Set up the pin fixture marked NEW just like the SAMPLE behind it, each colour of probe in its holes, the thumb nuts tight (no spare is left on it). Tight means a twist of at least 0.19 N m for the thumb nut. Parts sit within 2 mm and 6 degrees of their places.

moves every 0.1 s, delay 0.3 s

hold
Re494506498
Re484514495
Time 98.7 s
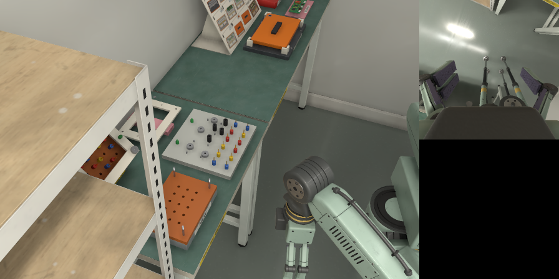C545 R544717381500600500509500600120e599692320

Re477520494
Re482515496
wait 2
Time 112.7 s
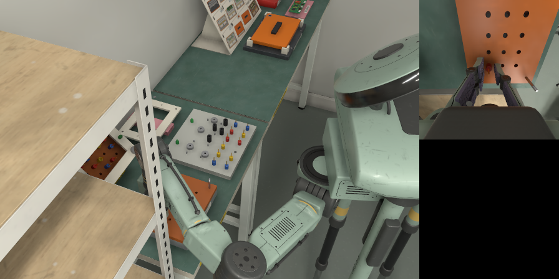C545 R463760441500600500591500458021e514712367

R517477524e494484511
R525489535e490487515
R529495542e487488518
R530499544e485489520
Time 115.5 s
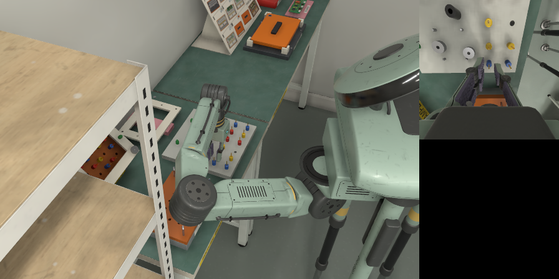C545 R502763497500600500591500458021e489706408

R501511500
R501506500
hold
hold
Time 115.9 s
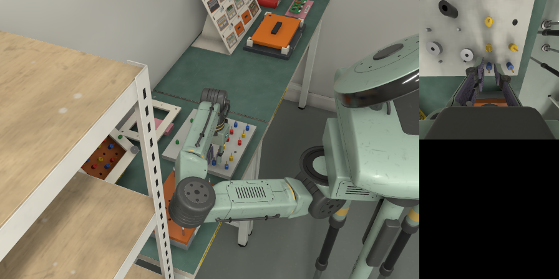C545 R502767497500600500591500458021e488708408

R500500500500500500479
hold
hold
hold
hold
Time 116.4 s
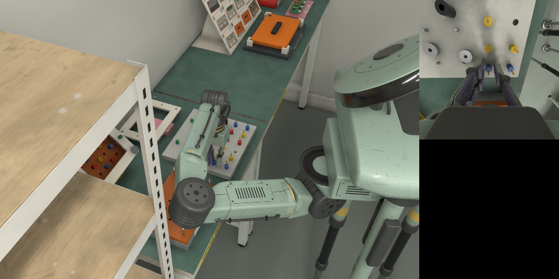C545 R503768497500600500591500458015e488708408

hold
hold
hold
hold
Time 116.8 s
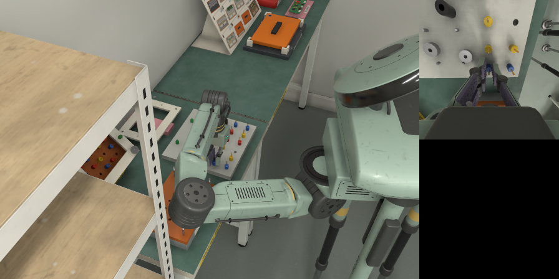C545 R503768497500600500591500458011e488708408

hold
R500494500e502493499
R500485500
R500472500
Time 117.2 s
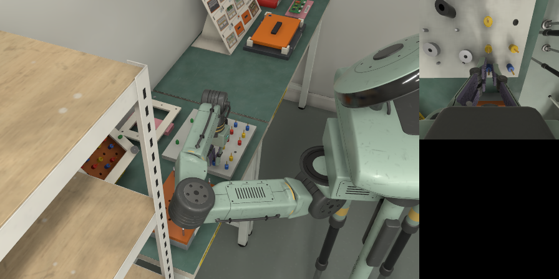C545 R503768497500600500591500458011e488708408

R499463499
R496459495e508482496
R493461490
R484469479
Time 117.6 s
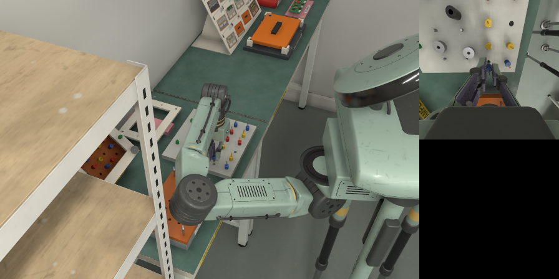C545 R502757497500600500591500458011e489703408

R476481468
R470491459e514508463
R469498457
R468500456
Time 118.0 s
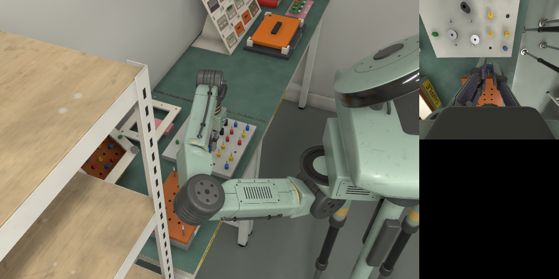C545 R496744489500600501591500458011e493701400

R467501456e520505467
R467501455e526494468
R468500456e523496473
R470500458e517506477
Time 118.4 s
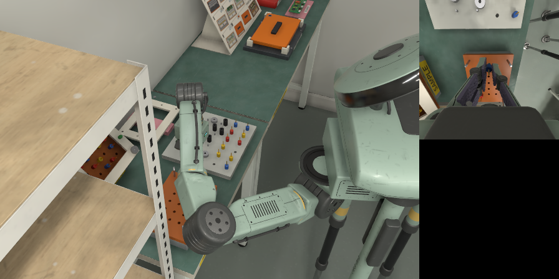C545 R483744471501600501591500458011e500705385

R473503463e516501482
R478510470e517494485
R485517479e512498489
R491524488
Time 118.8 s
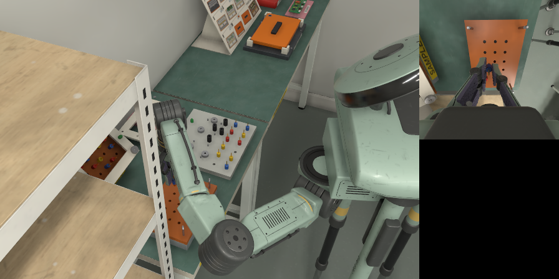C545 R470744454501600501591500458011e508705375

R496527495
R499521499
R500514500
hold
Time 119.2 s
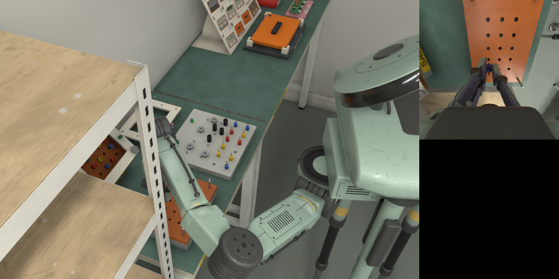C545 R466753448501600500591500458011e511707371

R500502500
hold
hold
hold
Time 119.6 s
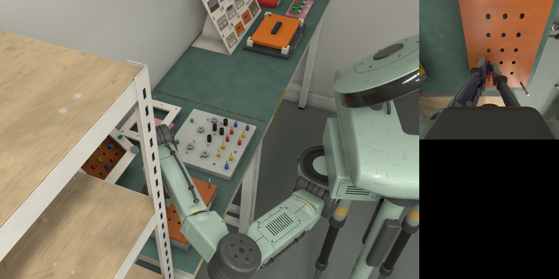C545 R466757448500600500591500458011e511710371

hold
R500501501
R500503501
R500504501
R500505500
R500505500
R500505500
R500505500e501497500
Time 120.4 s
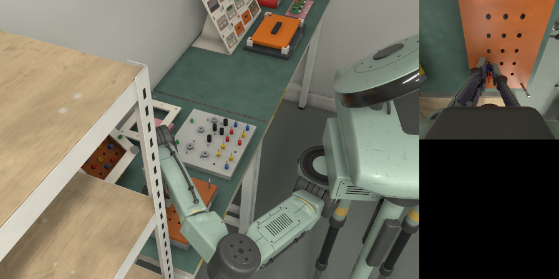C545 R466758448500600500591500458011e510710371

R500505500e501497500
R500505500e501502498
R500504500
hold
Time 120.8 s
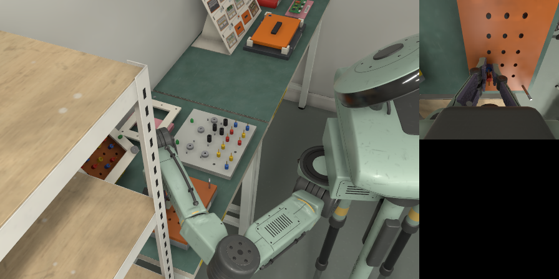C545 R466760448500600500591500458011e511710370

hold
R500501500500499500510
hold
R500501500500500500500
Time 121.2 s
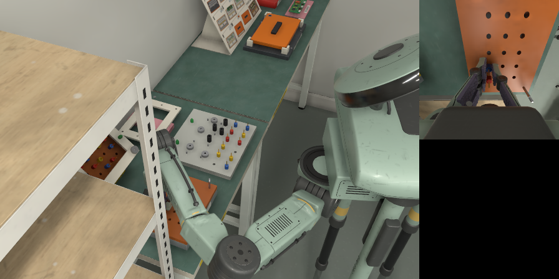C545 R466761448500600500591500458011e511711370

hold
hold
hold
R500497500
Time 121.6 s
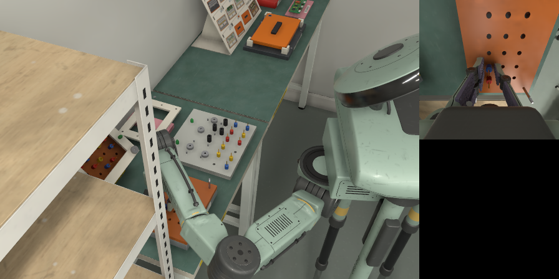C545 R466762448500600500591500459021e511711370

R500490500
R501480501
R502468503e501483505
R508467511e499480509
R517476525e494481514
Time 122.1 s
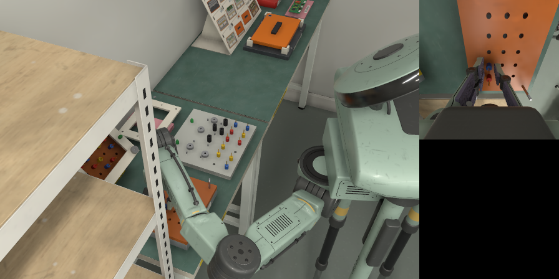C545 R466758448500600500591500459021e511710371

R525489537e488487518
R529496543e485488522
R530500544e484488525
R531500546e483488528
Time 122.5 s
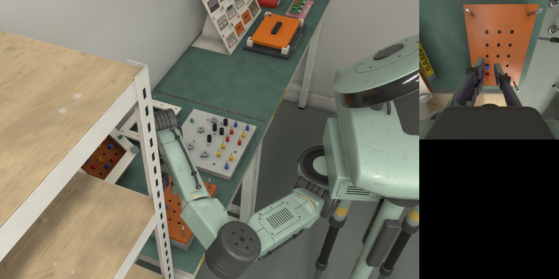C545 R472747457500600500591500459021e508702376

R531500545e483488531
R531500546e478498535
R531500545e475505538
R531500546e478501541
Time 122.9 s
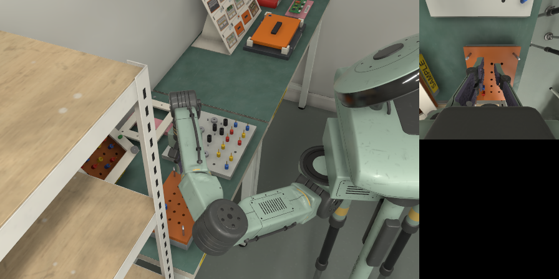C545 R485747476500600500591500459021e502697388

R529501543e483496542
R527503540e482506543
R524509535e483511538
R518518527
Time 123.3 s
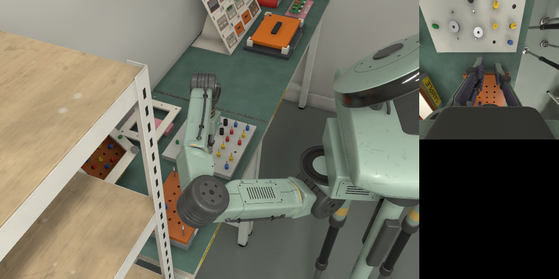C545 R498747494500600500591500459021e493696405

R511525516
R505530508
R502526502
R501519500
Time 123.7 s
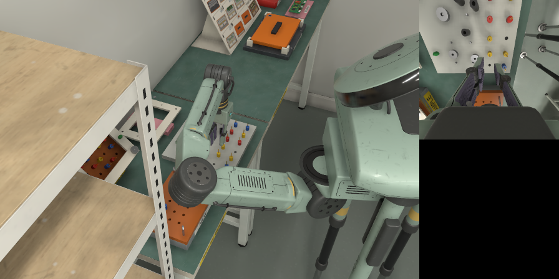C545 R506754506500600500591500459021e488700418

R500510499
hold
hold
R500500501
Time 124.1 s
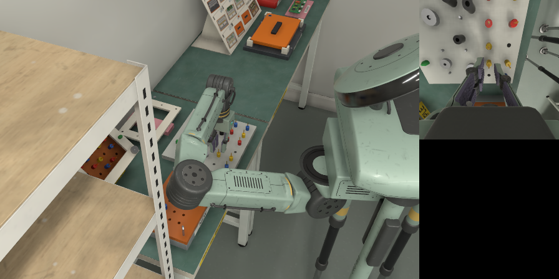C545 R507762506500600500591500459021e486705418

hold
hold
hold
R500506499e501499499
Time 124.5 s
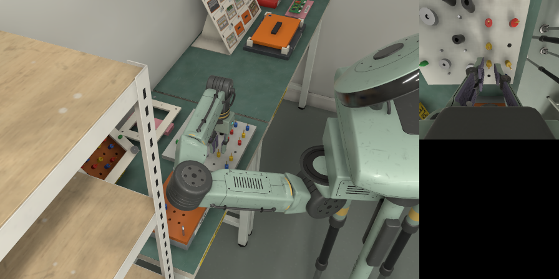C545 R506763506500600500591500459021e486705418

R500512499
R500513500
R501511500
hold
R500502500
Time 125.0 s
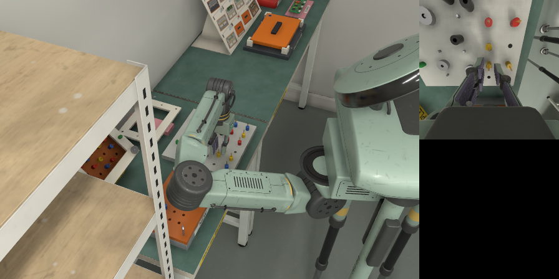C545 R506766506500600500591500459021e486706418

hold
R500500500500500500479
hold
hold
hold
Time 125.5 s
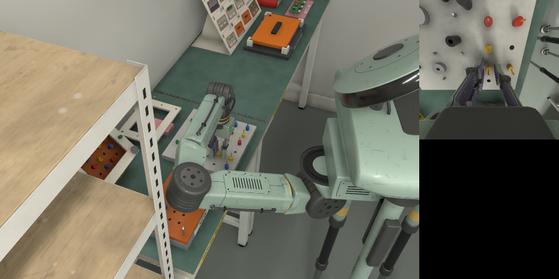C545 R507768506500600500591500459021e486707418

hold
hold
hold
hold
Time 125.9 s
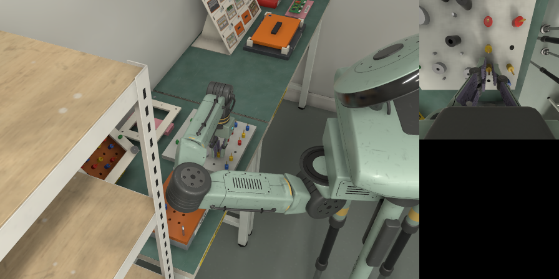C545 R507768506500600500591500459011e486707418

hold
hold
R500493500
R500484500
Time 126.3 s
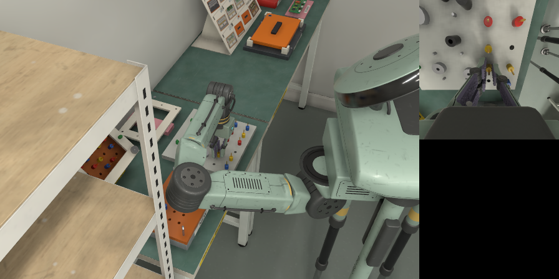C545 R507768506500600500591500459011e486707418

R500470500e505485500
R499461499e507480499
R495456494
R490459487
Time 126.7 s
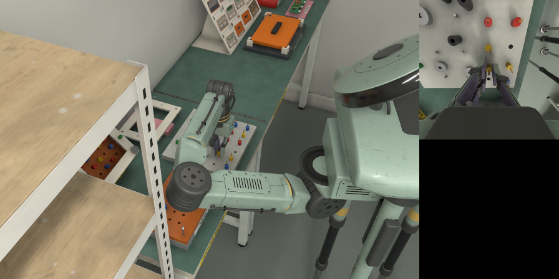C545 R507763506500600500591500459011e487704418

R480471474
R471484463e510503463
R466494455e512509456
R465499454e513512458
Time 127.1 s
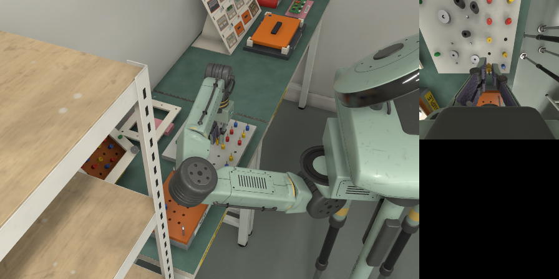C545 R504746503500600501591500459011e490699412

R465500453e514515460
R466500455e516511464
R466501455e522498465
R468503459e521495471
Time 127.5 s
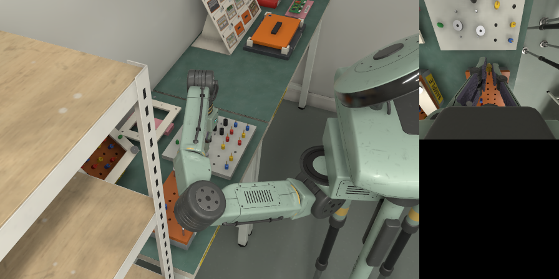C545 R490744485501600501591500459011e495704394

R474508466e515503478
R481516474e509512483
R488524485e504514489
R494527493
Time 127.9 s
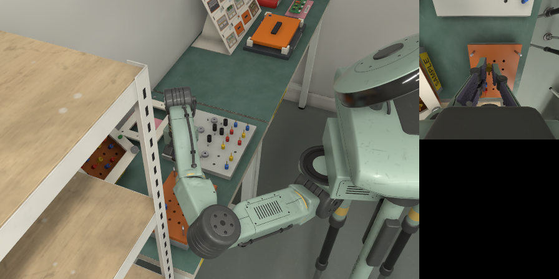C545 R476744467501600501591500459011e502705382

R499523498
R500516500
R500507500
R500502500
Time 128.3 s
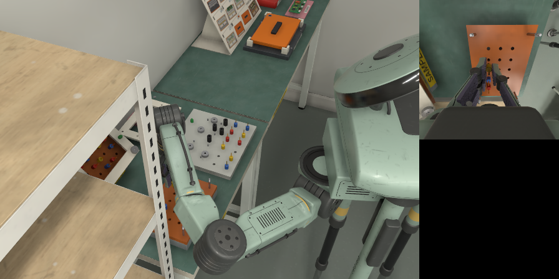C545 R472754461500600500591500459011e503711378

hold
hold
hold
hold
